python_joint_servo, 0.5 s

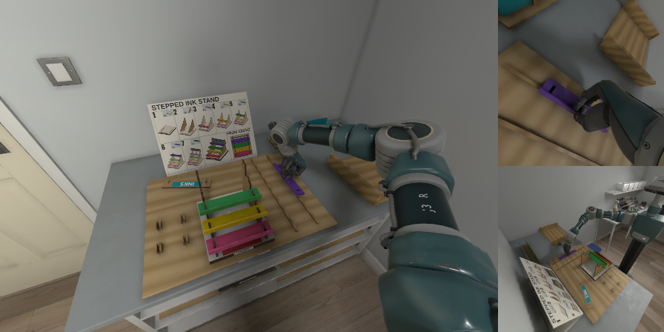R joints 98 49 -117 71 83 -79 114, 608 -376 38, 0 29 -96, 0 -96 -29, 0, tips 15 37 123, 25 50 124, 6 50 124, -9 41 57, -20 38 54. Torso joints 628. Base. Head -21 40. Camera 133 -35 560, 72 -27 -64, -36 -93 0
arm.servo_j([1.714, 0.855, -2.050, 1.243, 1.445, -1.383, 1.985])
arm.gripper.move(0.000)
arm.move_thumb(0.015, 0.037, 0.123)
arm.move_index(0.025, 0.050, 0.124)
arm.move_middle(0.006, 0.050, 0.124)
arm.move_ring(-0.009, 0.041, 0.057)
arm.move_little(-0.020, 0.038, 0.054)
torso.move(0.628)
base.move(0.000, 0.000, 0.000)
head.move(-0.366, 0.692)

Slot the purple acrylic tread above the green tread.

arm.servo_j([1.905, 0.926, -2.058, 1.463, 1.397, -1.466, 1.819])
arm.move_thumb(0.019, 0.067, 0.108)
arm.move_index(0.020, 0.038, 0.118)
arm.move_middle(0.005, 0.037, 0.116)
arm.move_ring(-0.010, 0.041, 0.058)
arm.move_little(-0.019, 0.038, 0.054)
head.move(-0.364, 0.693)
